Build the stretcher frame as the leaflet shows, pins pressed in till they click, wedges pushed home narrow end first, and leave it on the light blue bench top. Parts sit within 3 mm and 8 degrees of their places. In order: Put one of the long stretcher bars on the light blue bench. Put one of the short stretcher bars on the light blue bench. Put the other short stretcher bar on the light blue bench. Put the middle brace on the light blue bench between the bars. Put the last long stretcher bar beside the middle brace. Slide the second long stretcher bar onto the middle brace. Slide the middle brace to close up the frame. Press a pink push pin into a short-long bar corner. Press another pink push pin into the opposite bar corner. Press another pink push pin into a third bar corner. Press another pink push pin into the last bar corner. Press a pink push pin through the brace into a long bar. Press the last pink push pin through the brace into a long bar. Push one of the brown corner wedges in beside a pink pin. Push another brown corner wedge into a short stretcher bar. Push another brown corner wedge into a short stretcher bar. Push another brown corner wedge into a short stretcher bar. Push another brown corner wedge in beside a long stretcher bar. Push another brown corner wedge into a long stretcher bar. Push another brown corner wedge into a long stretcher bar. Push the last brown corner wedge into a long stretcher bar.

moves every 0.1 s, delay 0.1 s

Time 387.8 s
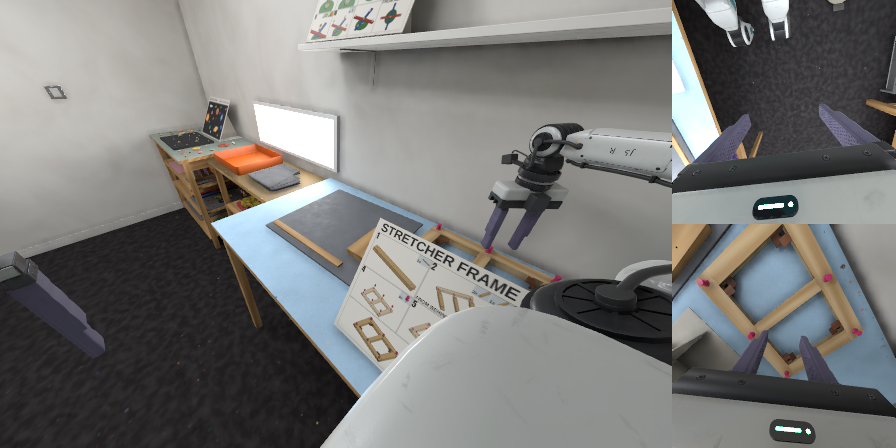C535 R605597362500600500600500496059e617522289 L416569270500600500429500429128e389517201 E455535

hold
hold
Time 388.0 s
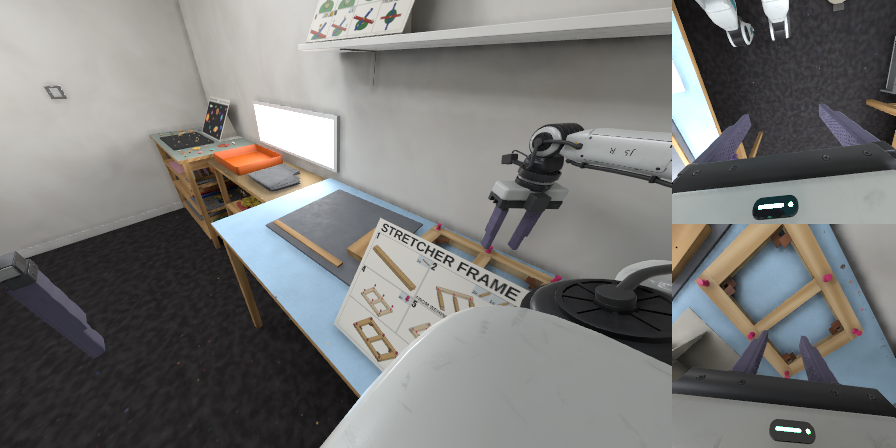C535 R605597362500600500600500496059e617522289 L416569270500600500429500429128e389517201 E455535

done
